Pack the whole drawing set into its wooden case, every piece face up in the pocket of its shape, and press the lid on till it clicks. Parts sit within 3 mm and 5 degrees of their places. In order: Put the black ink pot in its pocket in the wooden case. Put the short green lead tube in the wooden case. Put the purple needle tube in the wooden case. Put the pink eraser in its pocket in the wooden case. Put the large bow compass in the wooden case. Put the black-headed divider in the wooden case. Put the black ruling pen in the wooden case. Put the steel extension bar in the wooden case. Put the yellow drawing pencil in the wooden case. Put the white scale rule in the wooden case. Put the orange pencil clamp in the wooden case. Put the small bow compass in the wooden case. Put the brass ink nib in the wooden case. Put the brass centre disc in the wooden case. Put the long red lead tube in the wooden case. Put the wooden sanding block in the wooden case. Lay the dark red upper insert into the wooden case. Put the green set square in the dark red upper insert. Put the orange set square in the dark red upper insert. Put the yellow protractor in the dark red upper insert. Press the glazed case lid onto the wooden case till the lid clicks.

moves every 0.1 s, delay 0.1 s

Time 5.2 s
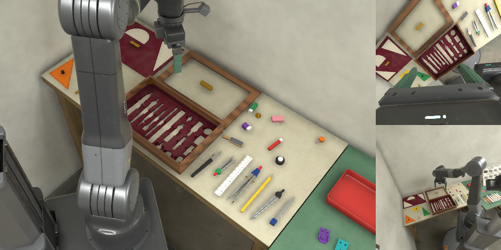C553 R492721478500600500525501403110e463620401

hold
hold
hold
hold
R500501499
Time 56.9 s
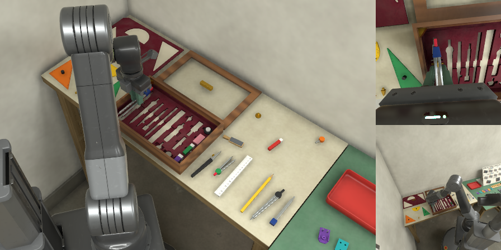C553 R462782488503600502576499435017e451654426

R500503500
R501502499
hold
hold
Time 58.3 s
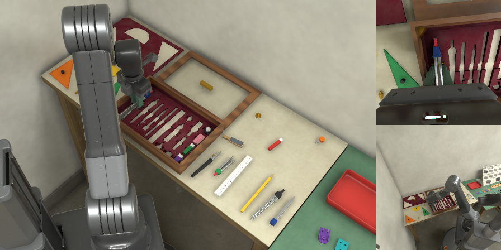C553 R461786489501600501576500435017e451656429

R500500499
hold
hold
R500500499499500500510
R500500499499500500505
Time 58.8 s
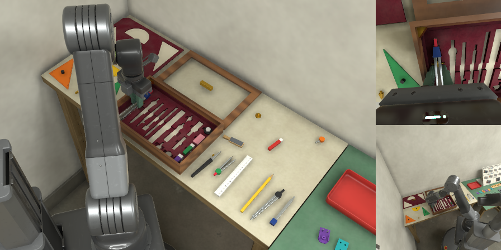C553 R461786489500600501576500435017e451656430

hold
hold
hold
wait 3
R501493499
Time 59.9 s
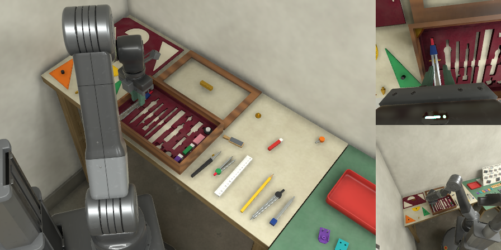C553 R464781486500600500575500434022e452654426

R533490470
R540490463500501500500
R544491459500502500500
R545493458500502500500
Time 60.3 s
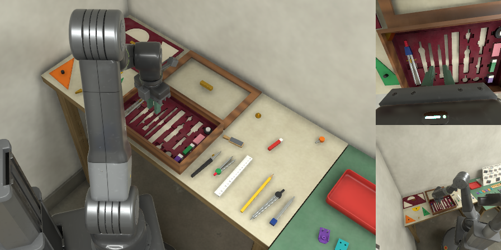C553 R479776473500600500574500433022e459649416

R545494459500502500500
R546495459
R546496458500502499503
R546497458499502499500
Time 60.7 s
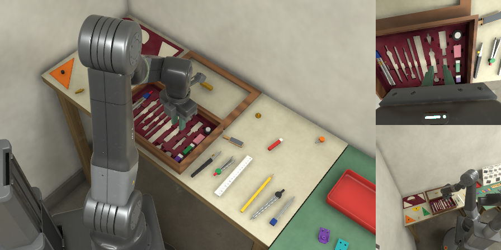C553 R499774454499600501572501431022e467644405

R546498458499502499500
R546501458
R546503458499502500500
R546504458
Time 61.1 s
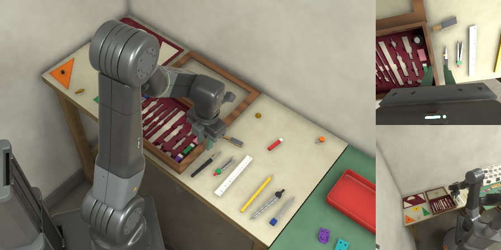C553 R519774436500600501570501429025e474643398

R546506458500502499500
R546507458
R546507459499501499500
R546508459499502499500
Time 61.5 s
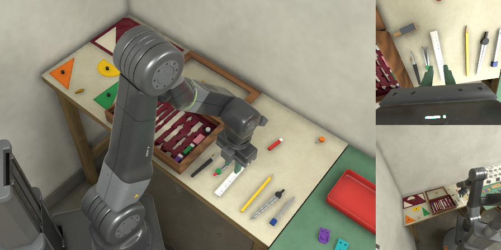C553 R539776417500600501568501427025e485645395

R545509460
R539509465499501500500
R531508471499501500500
R522508480
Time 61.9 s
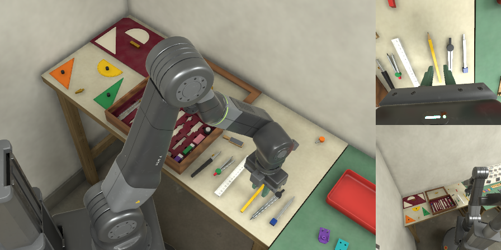C553 R557780401499600501567501426025e499649392

R513508488500501499500
R506506495
R502503499
hold
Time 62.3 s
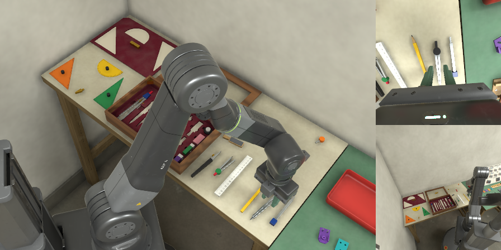C553 R562783396500600501566501425025e506652390

hold
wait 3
R498499500
hold
hold
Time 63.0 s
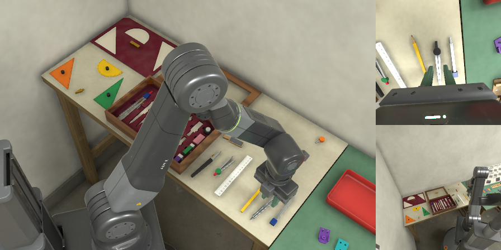C553 R562783397500600500566500425025e506652391

hold
R499506500
R499512500
R500512500
R500508500
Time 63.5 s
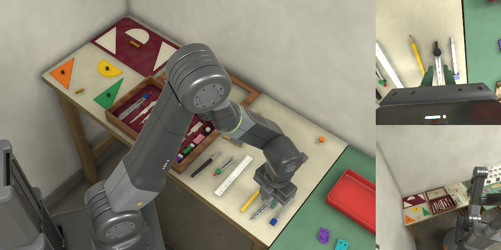C553 R562787397500600500566500425025e508653392

R499504500
hold
hold
R499499499500500500475
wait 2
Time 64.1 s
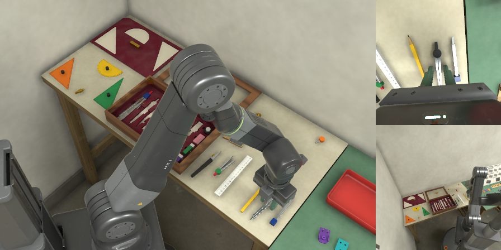C553 R562789397500600500566501425025e509654392

hold
hold
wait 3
R495490504
R490481509
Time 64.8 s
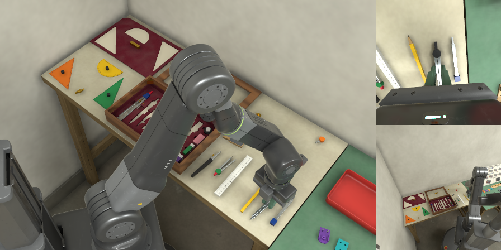C553 R562789397500600500566501425012e509654392

R481478516500499499500
R473479523
R465481531500498500500
R460484536
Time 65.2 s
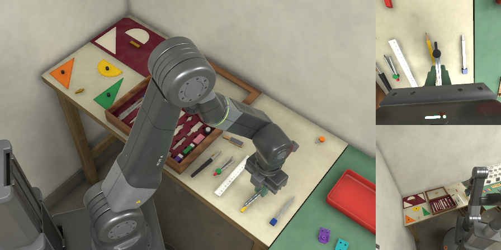C553 R554780404501600500566500425012e498648392

R456486538501498500500
R455488539501498500500
R456491539501498500500
R456493539501498500500
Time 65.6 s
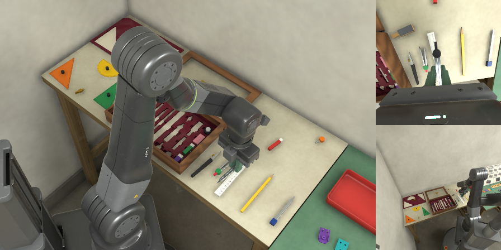C553 R536774421501600500569499427012e483644394

R456495539501498500500
R456497539501498500500
R456500539501498501500
R456503540501498501500
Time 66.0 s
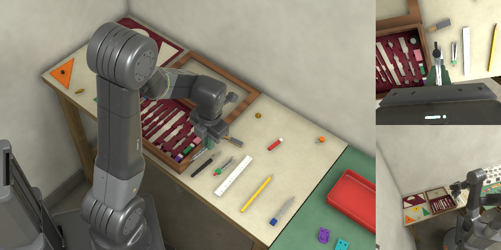C553 R517772438502600501571499429012e472642396

R456505540
R456507539501498500500
R456508539
R456508540502498501500
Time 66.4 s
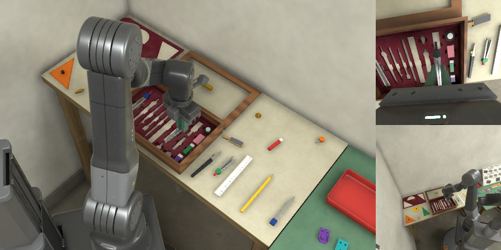C553 R497774455503600501573499431012e466644404

R456509540501498501500
R458510538501498500500
R463510533
R470510527501499501500
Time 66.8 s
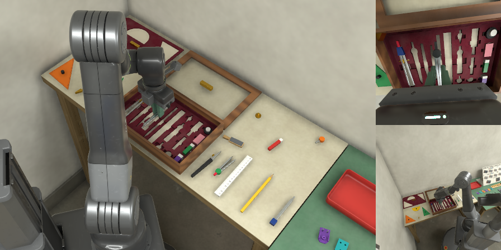C553 R478778473503600502575499433012e459648415

R480509519501499501500
R488508512
R495507505
R499506501
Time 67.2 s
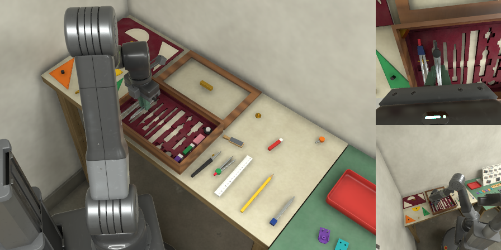C553 R468782482502600503575500434012e454652423

R500504499
R500502499
hold
hold
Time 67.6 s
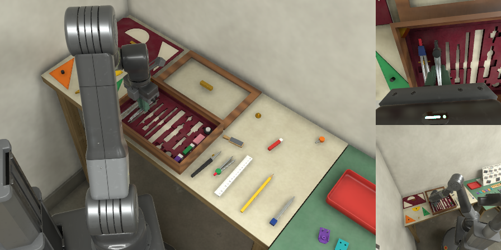C553 R468784482502600503575500434012e454653424

hold
hold
R501499499
R502500499
hold
hold
R500499499
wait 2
R500501499
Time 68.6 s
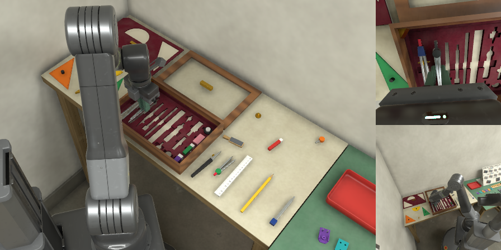C553 R468784482502600503575500434012e454653424

R501503499
R501504499
R500504499499499500500
R500503500498499502500
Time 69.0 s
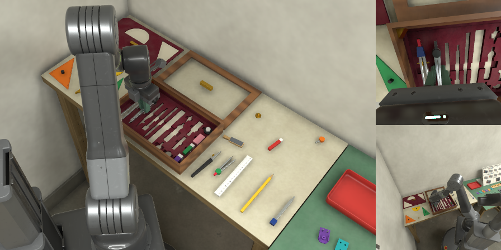C553 R468786482502600503576500434012e454653425

R500502500498500502500
hold
hold
R500500499500500500510
R500500499500500500504
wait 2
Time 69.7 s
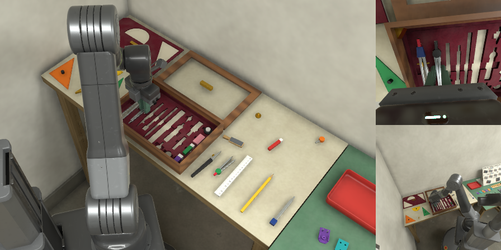C553 R468786482500600501576500435012e455654427

hold
hold
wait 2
R501493499
R502486497
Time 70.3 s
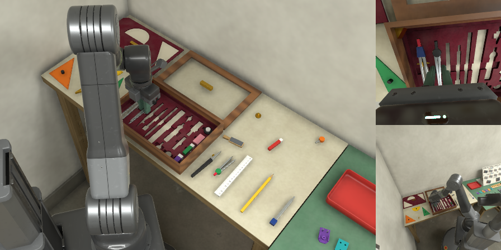C553 R468786482500600501576500435016e455654427

R507483492
R514484486500501500500
R523484477
R530485469500501500500
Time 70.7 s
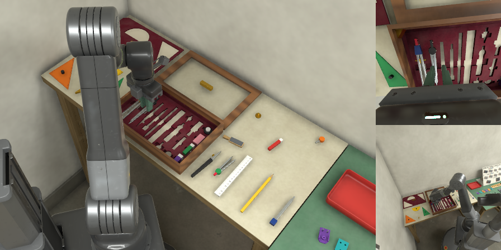C553 R471780479500600501575500434016e456651420

R536486462500502500500
R539487458499502500500
R541489457499502500500
R541491457500502500507
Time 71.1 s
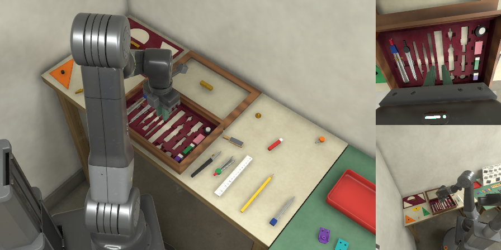C553 R486774463500600500574500433016e463645407

R541494456500502500500
R541496456499502499500
R539500459499502499500
R535505463500502499500
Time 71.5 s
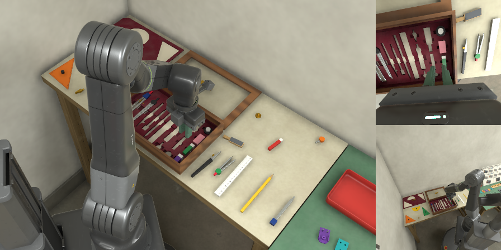C553 R504771444500600500572501430016e468642396

R528512470
R520517479499501500500
R512521488
R505522495
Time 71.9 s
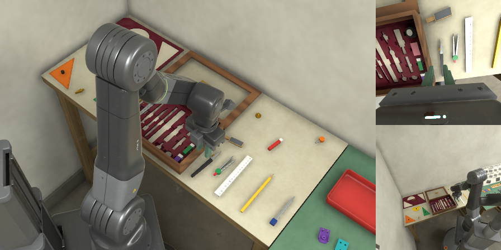C553 R516775431499600501570501429023e474643395

R501517498
R500510499
R500505499
hold
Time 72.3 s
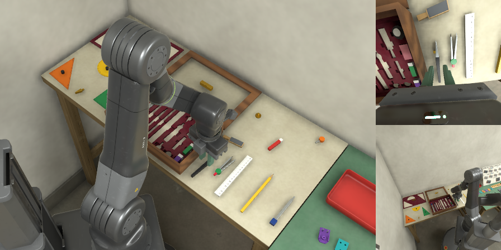C553 R518783430500600500570500429023e479645402

hold
hold
hold
R499505500
R499511500
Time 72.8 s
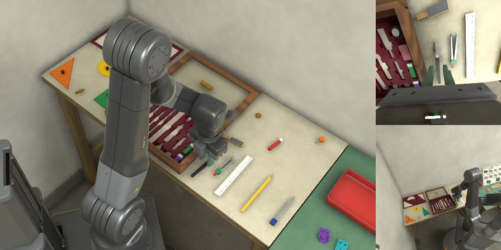C553 R518784430500600500570500429023e479645402

R500511500
R500507499
R500504499
hold
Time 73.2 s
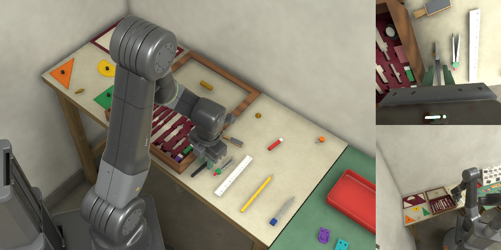C553 R518788430500600500570500429023e482647406

hold
R500499500500500500477
hold
hold
hold
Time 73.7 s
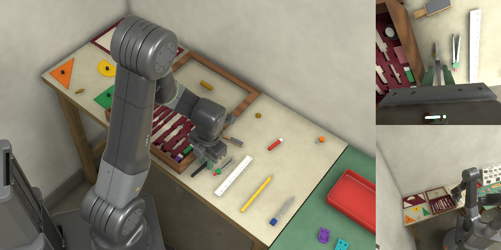C553 R518788430500600500570500429022e482647406

hold
hold
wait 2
R499487499
R499473500500499500500
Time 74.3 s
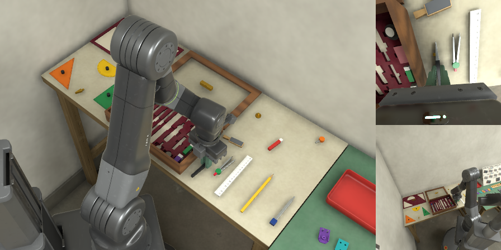C553 R518788430500600500570500429009e482647406

R497465502501494499500
R494464505500488500500
R490467510500480500500
R487473514500473500500
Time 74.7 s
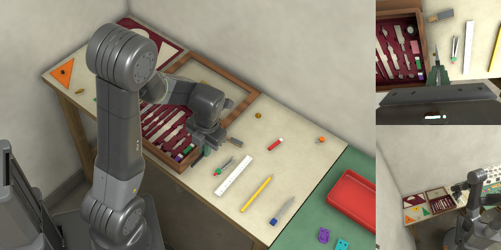C553 R516772432500600500579500439009e473642395

R484481516500467500500
R482487518500464501500
R482493519501463501500
R482496520501462501500
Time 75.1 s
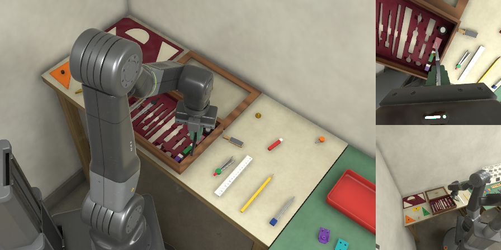C553 R509765440500600500599500486009e467641389

R481500519501462500500
R481502519501462500500
R482504519500462501500
R482506519500462501500
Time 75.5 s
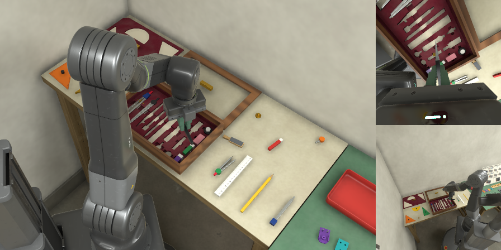C553 R500765448500600501590500543009e465641392

R482508519501462501500
R482508518501462501500
R482509519501462501500
R481509519501462501500
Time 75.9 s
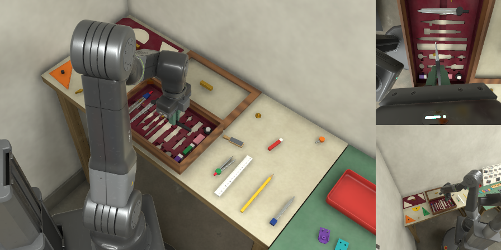C553 R492769457498600501551500586009e465643399

R481510518500462500500
R482510518500463500500
R482510519500463501500
R482510519500462501500
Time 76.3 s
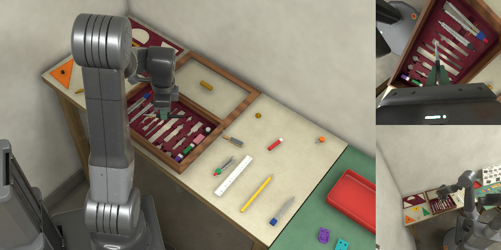C553 R484773466498600499495501600009e463645408

R482510518501462501500
R483510517501464501500
R485510515500468501500
R488509512500474501500
